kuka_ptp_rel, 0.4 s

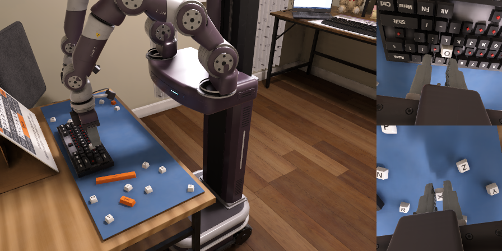R joints 14 25 27 107 -1 15 1, 416 -277 818, 9 -3 -100, -24 -97 0, 14. L joints -18 36 19 91 3 38 10, 445 53 827, -8 -1 -100, -9 -100 2, 25. Torso joints 644. Base. Camera 623 906 1399, -45 -71 -54, -84 54 -1

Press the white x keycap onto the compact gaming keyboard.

R: PTP_REL {A1 -10.88, A2 1.62, A3 -3.04, A4 -4.96, A5 5.63, A6 8.86, A7 -31.91}
R: GRIP(12.0)
L: PTP_REL {A1 11.03, A2 -6.55, A3 3.99, A4 7.15, A5 2.14, A6 -7.80, A7 -36.71}
